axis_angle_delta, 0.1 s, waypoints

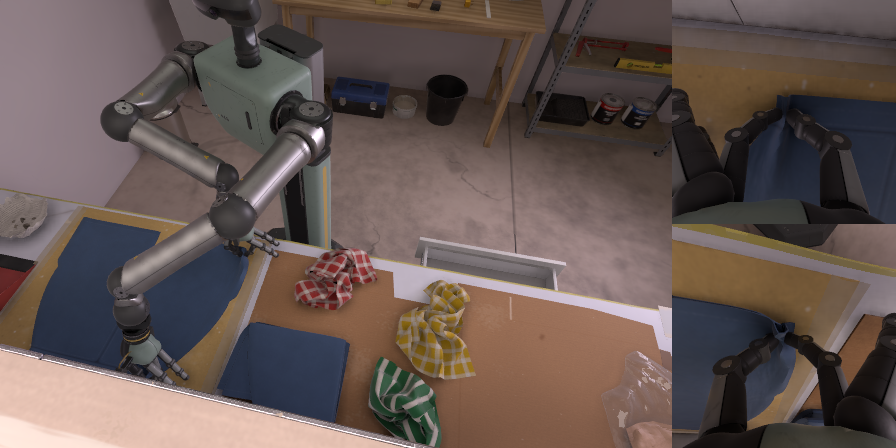R 326 155 871, 8 7 -99, -66 75 0, 4, tips 0 -15 145, 23 102 129, 0 7 147, -23 102 129. L 757 242 872, 35 18 -92, 45 -89 0, 3, tips 0 12 145, 23 -101 131, 0 -9 148, -23 -98 133. Base. Camera 719 836 1979, -48 -38 -79, -63 78 1

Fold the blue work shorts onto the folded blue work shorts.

right position: 0.0 -0.1 -0.4; rotation: -0.60 0.79 -0.08 0.2; gripper: 0.0; thumb: 0.0 -0.1 0.0; index: 0.0 -0.1 0.1; middle: 0.0 -0.6 -0.1; ring: 0.0 -0.1 0.1
left position: 0.0 0.0 -0.4; rotation: 0.42 0.91 0.02 0.1; gripper: 0.0; thumb: 0.0 -2.5 -1.4; index: 0.0 0.5 0.4; middle: 0.0 3.7 -2.4; ring: 0.0 0.3 0.2
base: 0.0 0.0 0.0
